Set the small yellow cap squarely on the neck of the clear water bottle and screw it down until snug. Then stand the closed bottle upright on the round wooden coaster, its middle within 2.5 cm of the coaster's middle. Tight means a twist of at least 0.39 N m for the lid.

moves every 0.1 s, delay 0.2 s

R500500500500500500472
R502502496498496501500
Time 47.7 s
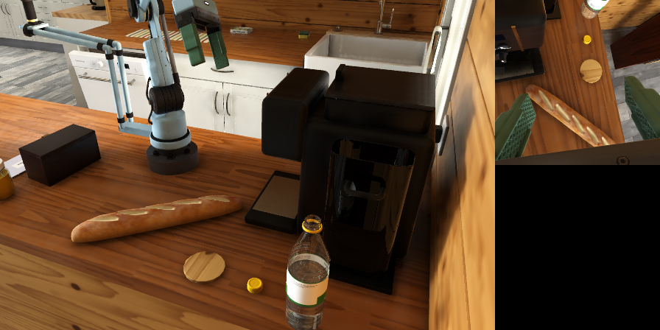C531 R480562450525586455461467414094

R505504489496490504500
R510509477491480509500
R515514465486469513500
R519518456482461517500
R521520452480457519500
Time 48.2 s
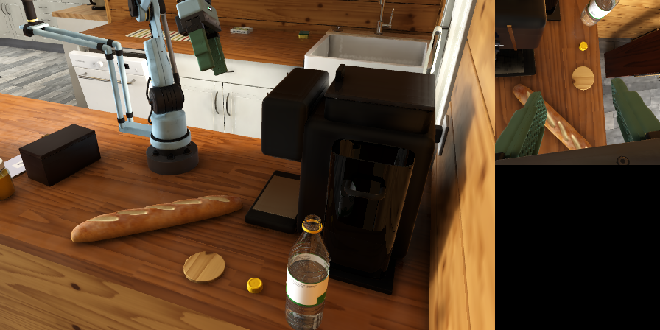C531 R482565444527584453480458412066

R522520451478456521500
R523521450476456522500
R524521451475457522500
R525522451474458522500
R526523452473459523500
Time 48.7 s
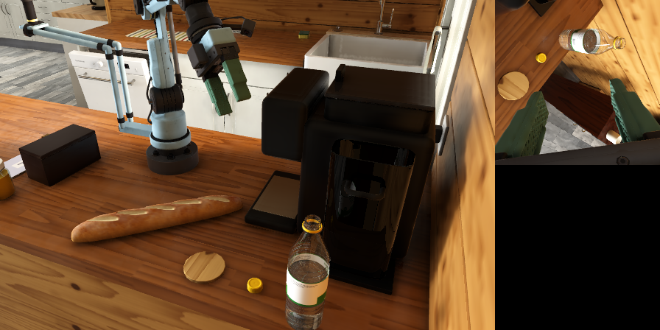C531 R493575421536577447554437445066

R526523453472460524500
R527523455472461524500
R528524455471461525500
R529525458473465523500
R529525460475470521500
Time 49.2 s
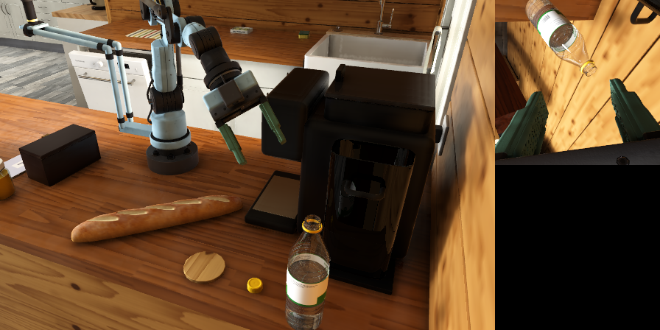C531 R506586397546567442588459523066

R525522467480477516500
R518516477486485510500
R510510487492491506500
R505504494
hold
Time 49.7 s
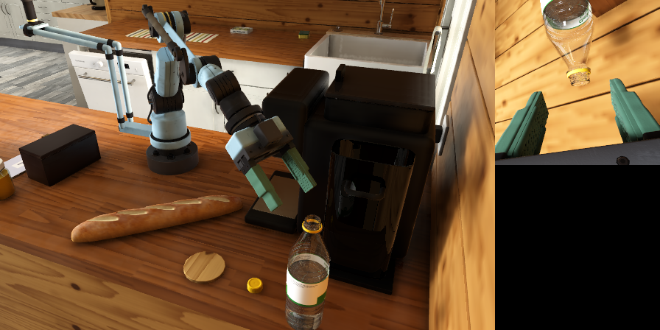C531 R517596381552561440576498565066

hold
hold
R502502499
R504504496
R508509492
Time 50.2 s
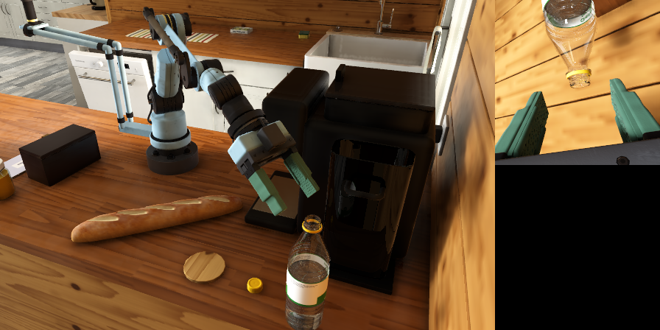C531 R518597380553561440575500566066

R511512489
R513514487
R513513487
R510511490
R506507493
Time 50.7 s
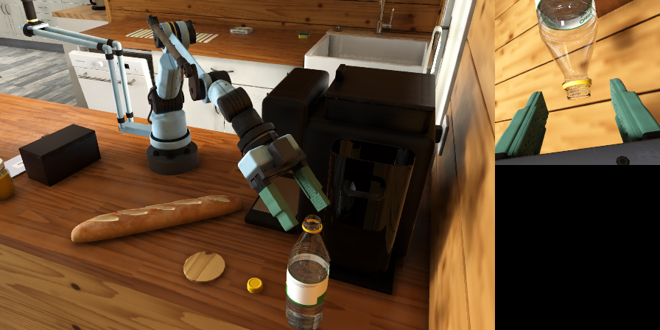C531 R524603375553561440575500566066

R503504497
R501501499
hold
hold
R500500500500500500460
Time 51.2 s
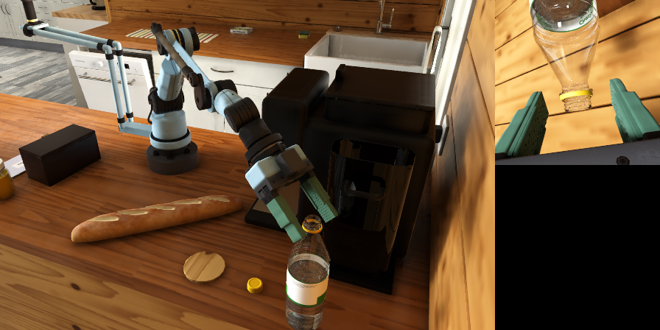C531 R525605373553561440575500566066

R500500500500500500460
R500500500500500500460
hold
R500500500500500500470
hold
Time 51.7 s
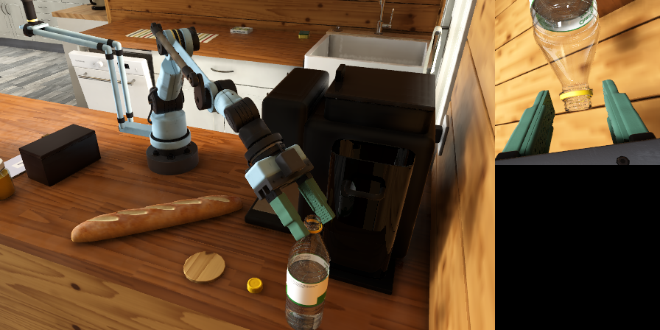C531 R525605373553561440575500566045

hold
hold
R500500500500500500495
hold
R500498500
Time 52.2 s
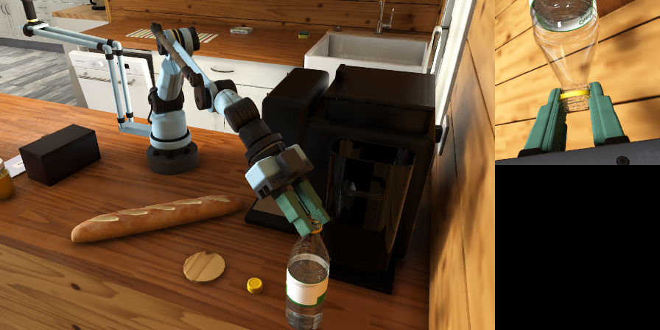C531 R525605373553561440575500566027

R500495500
R498491500
R495486502500501500500
R488483506500503499500
R479482512499505499500
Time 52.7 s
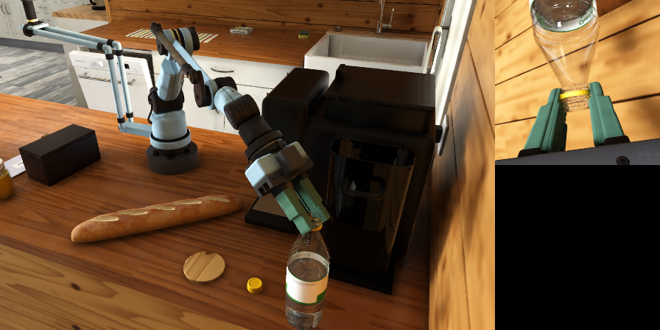C531 R525602374552561440575500566027

R468487518499508500500
R458492523500510500500
R452497526500511500500
R449498527500512500500
R448499527500513500500
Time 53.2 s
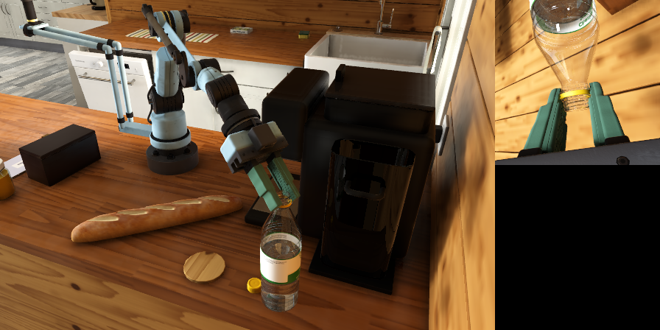C531 R511597381545560434582500557027

R448499528500513500500
R449499528500512500500
R448499529500512500500
R447499529500513500500
R447499529500513500500
